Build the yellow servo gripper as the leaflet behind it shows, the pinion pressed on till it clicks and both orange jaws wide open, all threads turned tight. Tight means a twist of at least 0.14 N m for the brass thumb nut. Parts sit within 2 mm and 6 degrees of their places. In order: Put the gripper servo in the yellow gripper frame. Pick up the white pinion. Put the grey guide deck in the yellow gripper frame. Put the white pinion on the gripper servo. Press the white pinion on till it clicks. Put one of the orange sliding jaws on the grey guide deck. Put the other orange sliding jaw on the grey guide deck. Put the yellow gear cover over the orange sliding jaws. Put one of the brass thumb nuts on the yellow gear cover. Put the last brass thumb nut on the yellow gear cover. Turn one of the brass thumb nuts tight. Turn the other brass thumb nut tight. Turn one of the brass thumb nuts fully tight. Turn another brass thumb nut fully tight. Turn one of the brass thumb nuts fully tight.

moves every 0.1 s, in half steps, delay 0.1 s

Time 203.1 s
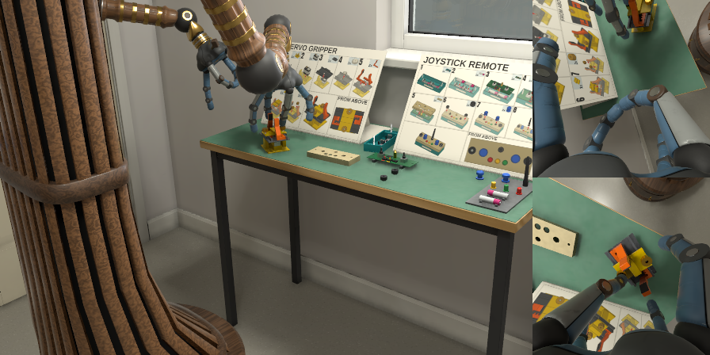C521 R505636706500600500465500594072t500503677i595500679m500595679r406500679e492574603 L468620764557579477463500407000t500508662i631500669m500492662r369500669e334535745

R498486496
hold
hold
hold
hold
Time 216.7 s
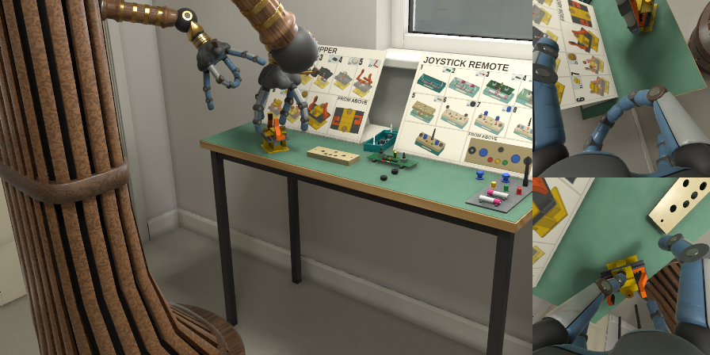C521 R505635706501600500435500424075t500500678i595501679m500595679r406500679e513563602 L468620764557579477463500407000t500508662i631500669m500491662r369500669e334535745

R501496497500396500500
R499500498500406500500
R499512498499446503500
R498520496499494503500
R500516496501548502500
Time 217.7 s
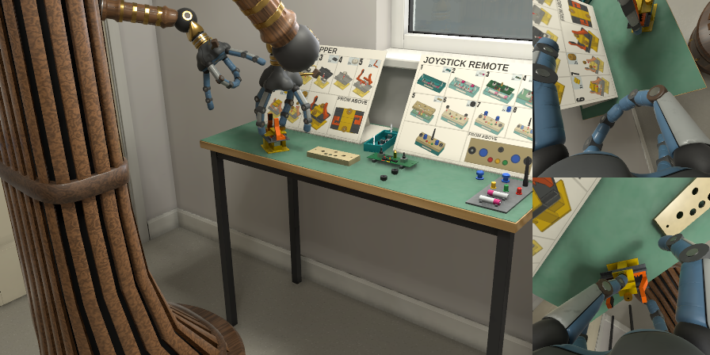C521 R506636707500600500426500433071t500504677i595500679m500595679r406500679e514562602 L468620764557579477463500407000t500508662i631500669m500491662r369500669e334535745

R493512494500608500500
R493512494498608501500
R494514496498606501500
R494512496500604500500
R493512499500602500500
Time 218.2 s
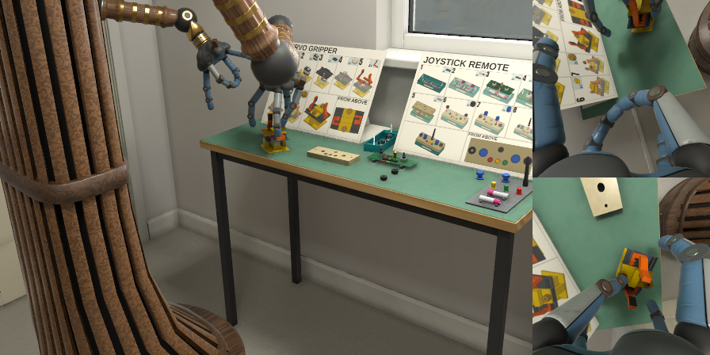C521 R506636706500600500404500528072t500503677i595500679m500595679r406500679e501570602 L468619764557579477462500407000t500508662i631500669m500491662r369500669e334535745

R495514498500602500500
R497514497500604500500e471512504
R497512497500604500500
R498510496500592500500
R498498496500554500500
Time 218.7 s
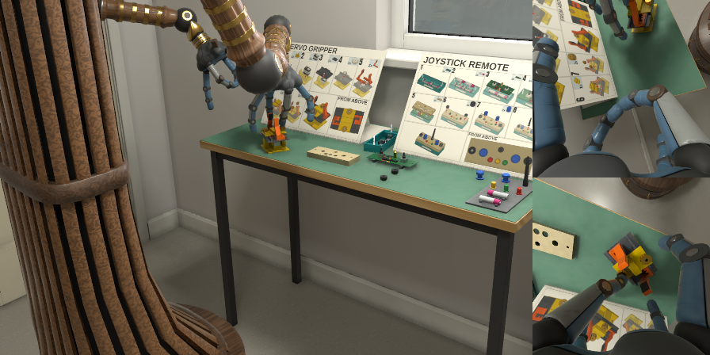C521 R505636707500600500469500595072t500503677i595500679m500595679r406500679e492574603 L468619764557579477463500407000t500508662i631500669m500491662r369500669e334535745

R498488496500518500500
R500488496
R499494494500502500500
hold
R498498496
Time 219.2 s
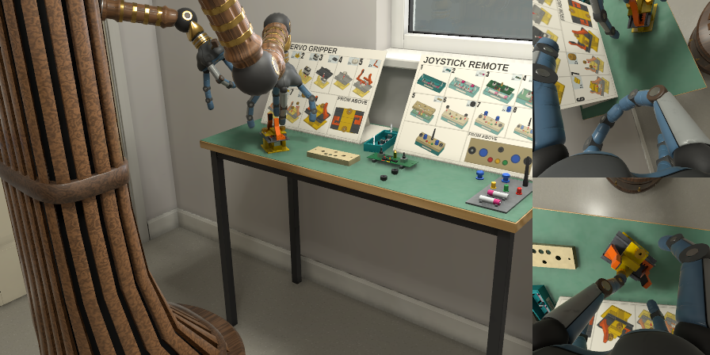C521 R505634706500600500484500599075t500500678i595500679m500595679r406500679e490575603 L468619764557579477463500407000t500508662i631500669m500491662r369500669e334535745

R499498498500490500500
R499498498500452500500
R499500498500414500500
R501498497500400500500
R501498497501400502500e539482500
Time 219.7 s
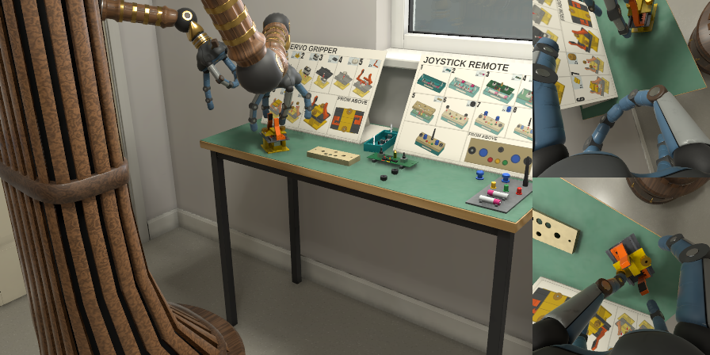C521 R505634707500600500442500582075t500500678i595500679m500595679r406500679e492574603 L468620764557579477463500407000t500508662i631500669m500491662r369500669e334535745

R501498497501398502500
R503498497500396500500
R501498497500396500500
R498498496500396500500
R498498496501396502500e550470504
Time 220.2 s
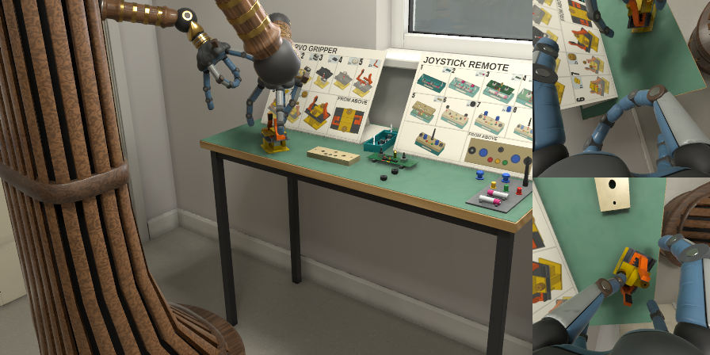C521 R505634707500600500400500494075t500500678i595500679m500595679r406500679e503569602 L468620764557579477463500407000t500508662i631500669m500491662r369500669e334535745

R501498497501396502500
R503498497500396500500 Lt500500499
R499498498501394502500
R499498498501394502500
R501498497501396502500
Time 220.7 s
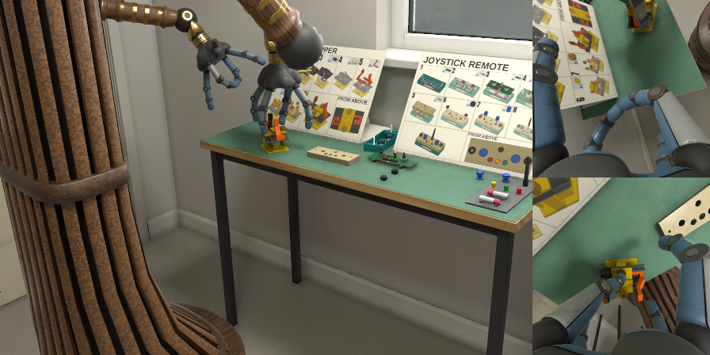C521 R505634706500600500454500411075t500500678i595501679m500595679r406500679e516560602 L468620764557579477463500407000t500509662i631500669m500492662r369500669e334535745

R501500497501410502500 Lt500499500m500502499
R501512497501450502500
R499520498500500500500
R498514496500554500500 Lt500498499
R499512494498592501500
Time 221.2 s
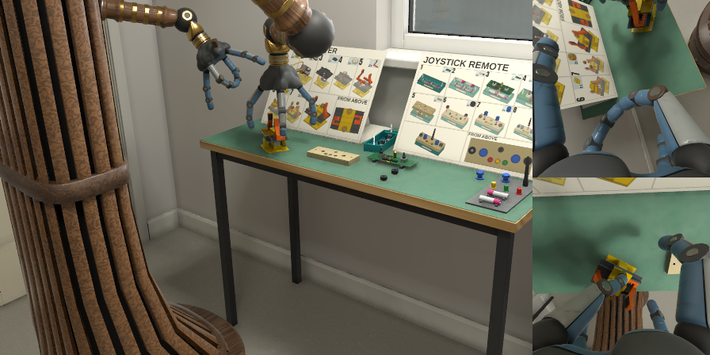C521 R505636707500600500496500400072t500503677i595500679m500595679r406500679e523554604 L468619764557579477463500407000t500509662i631500669m500492662r369500669e334535745

R499512494499608503500
R498512495500610500500
R497512493500608500500
R495512494500608500500
R495512494498608501500
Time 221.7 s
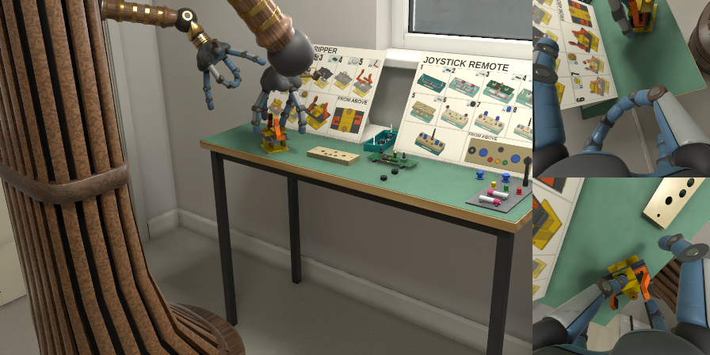C521 R506636707500600501413500451071t500504676i595500679m500595679r406500679e511564602 L468620764557579477463500407000t500508662i631500669m500492662r369500669e334535745

R494512496498608501500
R494512496498606501500
R494512496500604500500
R495512498500602500500
R495512498500602500500
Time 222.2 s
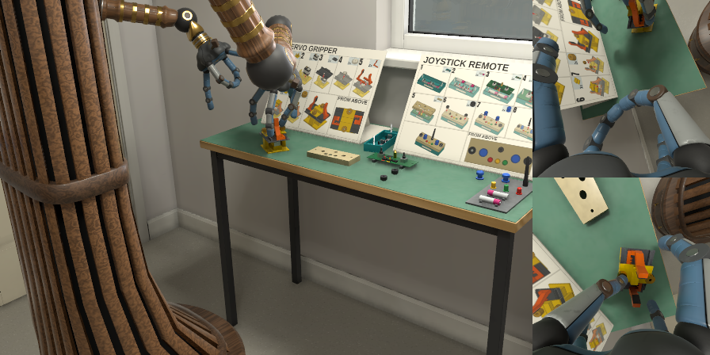C521 R505636706500600500412500548071t500503677i595500679m500595679r406500679e499571602 L468619764557579477462500407000t500508662i631500669m500492662r369500669e334535745

R497512497500604500500e473510508
R497512499500604500500
R497508499500590500500
R498496496500550500500
R498488496500516500500
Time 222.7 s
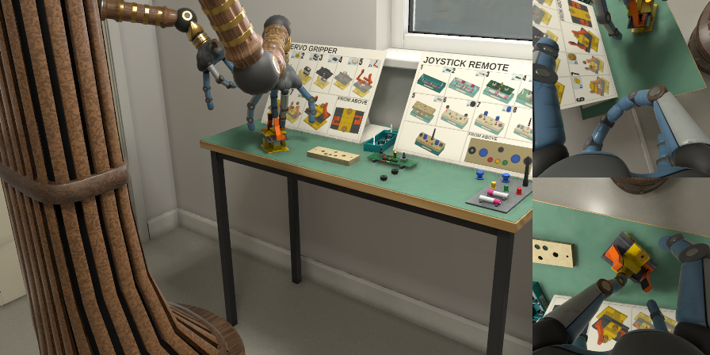C521 R505636707500600500481500598073t500502678i595500679m500595679r406500679e491574603 L468620764557579477463500407000t500508662i631500669m500492662r369500669e334535745

R500488496
hold
hold
hold
hold
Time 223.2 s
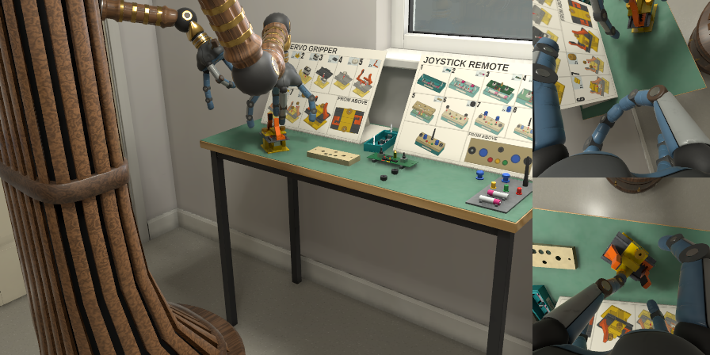C521 R505634706500600500484500599075t500500678i595500679m500595679r406500679e490575603 L468619764557579477463500407000t500508662i631500669m500492662r369500669e334535745

R500500500500456500500
R500500500500412500500
R501500497500400500500
R501498497500400500500e540482502
R501498497500398500500
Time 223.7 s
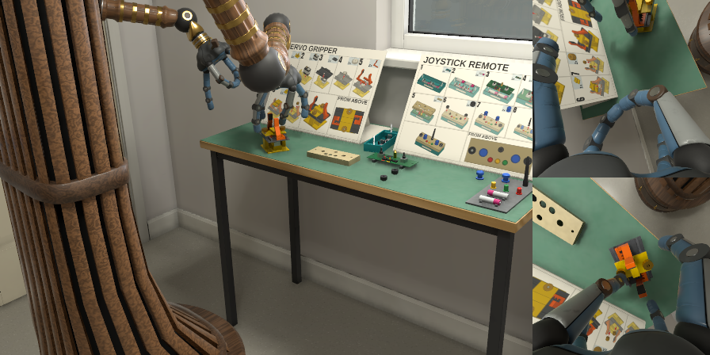C521 R505635707500600500429500570075t500500679i595501679m500595679r406500679e494573603 L468620764557579477463500407000t500508662i631500669m500492662r369500669e334535745

R501498497500396500500
R501498497501396502500
R500498496501396502500
R501498497500396500500 Lt500499499
R499498498500394500500
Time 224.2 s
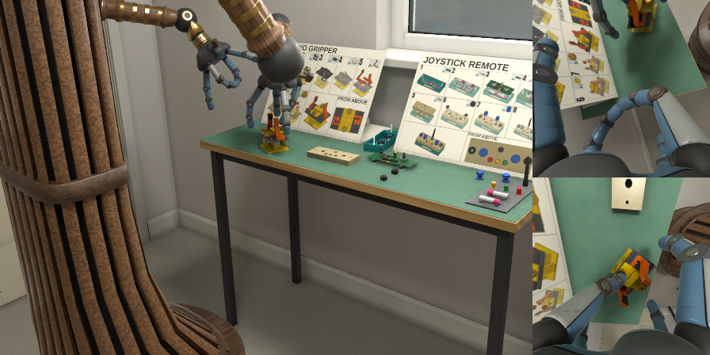C521 R505635707500600500403500476075t500500679i595501679m500595679r406500679e505568602 L468620764557579477463500407000t500508662i631500669m500492662r369500669e334535745

R499498498501394502500e552464507
R501498497501396502500
R501498497500396500500
R500498496501396502500
R499500498501406502500
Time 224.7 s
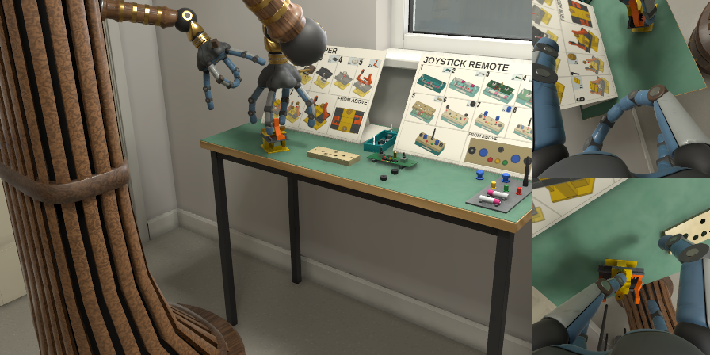C521 R505635707501600500471500404075t500500679i595501679m500595679r406500679e518559603 L468620764557579477463500407000t500508662i631500669m500492662r369500669e334535745

R499510498501446502500
R499520498499494503500
R500516496498548501500
R499514492500590500500
R499514492500606500500
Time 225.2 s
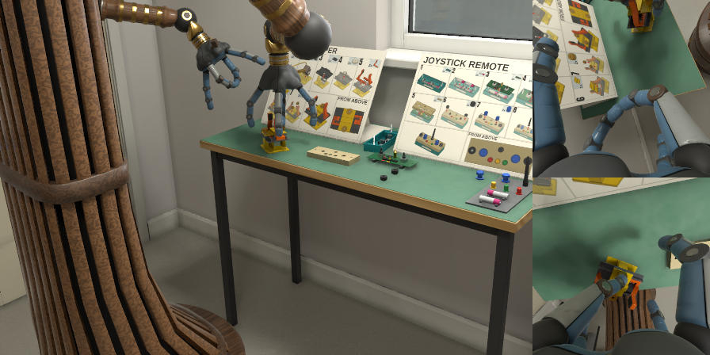C521 R505636707500600500480500402072t500503677i595500679m500595679r406500679e521555604 L468619764557579477463500407000t500508662i631500669m500492662r369500669e334535745

R499512492498610501500
R497512493498610501500
R495512494498608501500
R495512494498608501500
R496512495500608500500
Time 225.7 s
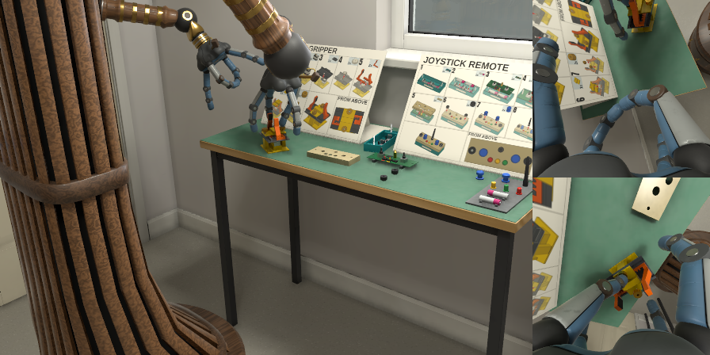C521 R505636707500600500405500467071t500504677i595500679m500595679r406500679e509566602 L468620764557579477462500407000t500508662i631500669m500492662r369500669e334535745

R496512495499606498500
R494512496498604501500
R494512496500604500500
R496512495500602500500
R497512497500602500500e472510506
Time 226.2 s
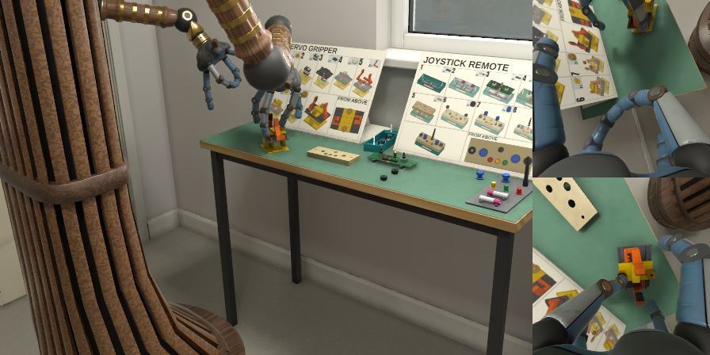C521 R505636707500600500422500562071t500503677i595500679m500595679r406500679e497572602 L468619764557579477463500407000t500508662i631500669m500492662r369500669e334535745

R497512497500604500500
R497510497500594500500
R497498497498554501500
R497488497498518501500
R498488496
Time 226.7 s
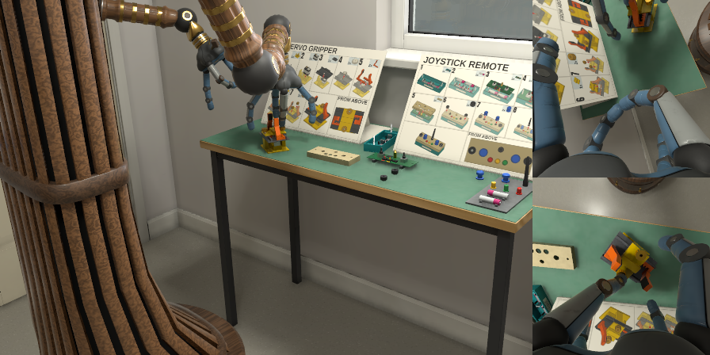C521 R505636707500600499483501599074t500501678i595500679m500595679r406500679e490574604 L468620764557579477463500407000t500508662i631500669m500492662r369500669e334535745

hold
R500498496
hold
hold
R501498497502492499500
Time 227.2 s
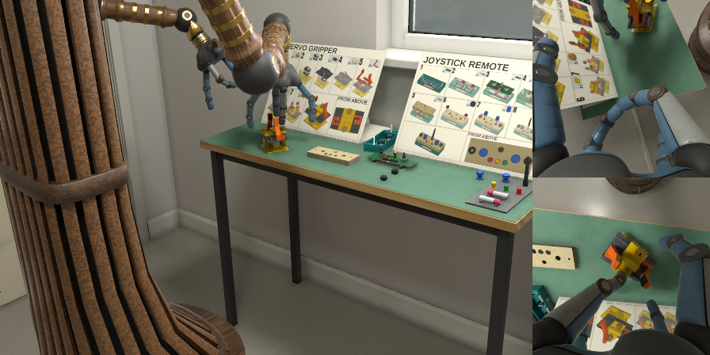C521 R505634707500600499484501599075t500500678i595500679m500595679r406500679e490574604 L468619764557579477463500407000t500508662i631500669m500492662r369500669e334535745

R501498497502456499500
R498500496500418500500
R500500496500404500500
R501498497500400500500e539482500
R501498497500400500500
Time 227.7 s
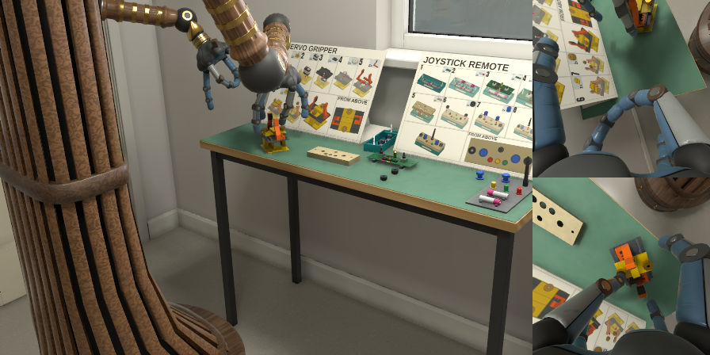C521 R505635707500600500429500571075t500500678i595500679m500595679r406500679e494573603 L468619764557579477463500407000t500508662i631500669m500492662r369500669e334535745

R501498497501400502500
R499498498501398502500
R501498497500396500500
R501498497500396500500
R501498497500396500500e551468506
